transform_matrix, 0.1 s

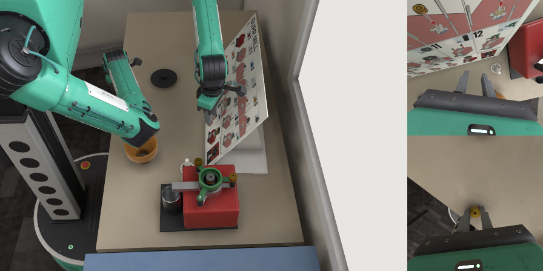R 186 194 757, 0 0 -100, 81 -58 0, 24. L 511 -38 922, -1 -1 -100, -46 -89 1, 30. Base. Camera 457 -853 1887, 2 61 -79, 100 -3 0
right matrix: 0.580 0.814 0.000 0.186 0.814 -0.580 -0.003 0.194 -0.003 0.002 -1.000 0.757; gripper: 0.024
left matrix: 0.887 -0.461 -0.010 0.511 -0.461 -0.887 -0.008 -0.038 -0.005 0.012 -1.000 0.922; gripper: 0.030
base: 0.000 0.000 0.000

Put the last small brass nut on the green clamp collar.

right matrix: 0.544 0.839 -0.001 0.189 0.839 -0.544 -0.004 0.188 -0.004 0.002 -1.000 0.782; gripper: 0.013
left matrix: 0.887 -0.461 -0.010 0.511 -0.461 -0.887 -0.009 -0.038 -0.004 0.013 -1.000 0.922
